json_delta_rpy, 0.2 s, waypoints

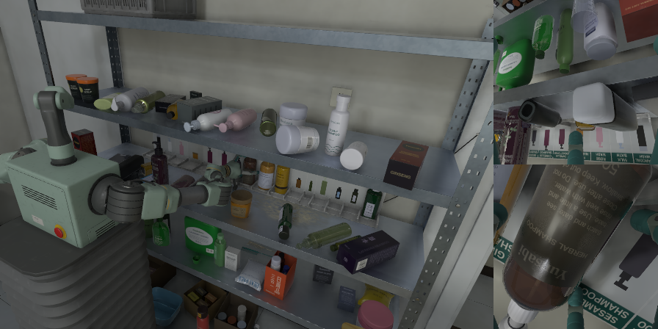R 822 -222 1059, 94 -27 -21, 28 96 0, 116, tips 0 -74 146, 54 31 146, -54 31 146. L 326 395 1026, 46 -25 -85, 2 96 -27, 142, tips 0 82 147, 71 -41 147, -71 -41 147. Base. Camera -458 -815 1766, 81 38 -44, 44 -89 5

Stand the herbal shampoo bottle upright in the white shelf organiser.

{"right": {"position": {"x": -0.4, "y": -1.2, "z": -1.1}, "thumb": {"thumb_x": 0.0, "thumb_y": -3.4, "thumb_z": -0.7}, "index": {"index_x": -0.3, "index_y": -0.3, "index_z": 0.0}, "middle": {"middle_x": 0.6, "middle_y": 0.6, "middle_z": 0.1}}, "left": {"position": {"x": 0.1, "y": -1.3, "z": 0.5}, "rotation": {"roll": -0.4, "pitch": -0.5, "yaw": 0.0}}, "base": {"forward": -0.6, "left": -0.2, "turn_left": 0.0}}
